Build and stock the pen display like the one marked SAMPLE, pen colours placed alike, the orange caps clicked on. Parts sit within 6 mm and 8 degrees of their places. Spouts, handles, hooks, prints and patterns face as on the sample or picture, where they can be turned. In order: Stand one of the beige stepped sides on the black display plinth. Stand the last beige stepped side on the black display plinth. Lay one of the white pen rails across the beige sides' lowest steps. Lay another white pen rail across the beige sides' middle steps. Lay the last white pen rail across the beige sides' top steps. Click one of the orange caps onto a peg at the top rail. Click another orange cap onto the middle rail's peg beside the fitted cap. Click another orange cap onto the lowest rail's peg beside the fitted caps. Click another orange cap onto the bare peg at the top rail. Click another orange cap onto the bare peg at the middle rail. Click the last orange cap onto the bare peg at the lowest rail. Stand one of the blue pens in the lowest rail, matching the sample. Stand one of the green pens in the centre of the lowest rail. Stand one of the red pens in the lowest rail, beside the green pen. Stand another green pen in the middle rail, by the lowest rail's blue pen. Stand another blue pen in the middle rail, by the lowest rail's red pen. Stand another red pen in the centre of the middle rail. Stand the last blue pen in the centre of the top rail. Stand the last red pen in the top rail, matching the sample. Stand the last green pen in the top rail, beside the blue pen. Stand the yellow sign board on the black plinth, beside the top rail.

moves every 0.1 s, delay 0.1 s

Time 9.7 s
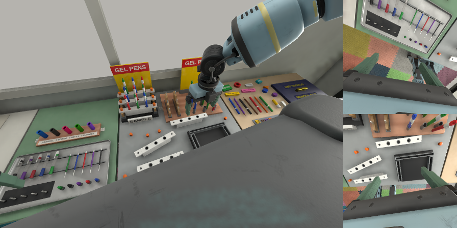C551 R531606340500600501592500538110e585501317 L385602261500600500593500538110e363544187 E478551

E515462
E523442
E524441
E517460
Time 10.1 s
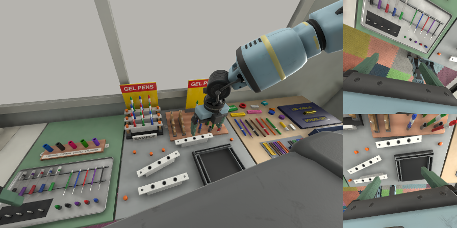C540 R540610335500600501595500531110e592505308 L388606267500600500595500530110e360548196 E482540

hold
hold
hold
hold
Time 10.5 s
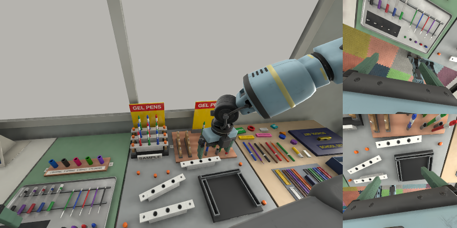C536 R543612334500600501596500528110e594506305 L389608270500600500596500527110e359550200 E484536

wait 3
R501499501
R504498502501501500500
R508497503501502499500
R511495505501503499500
R515493507502503499500
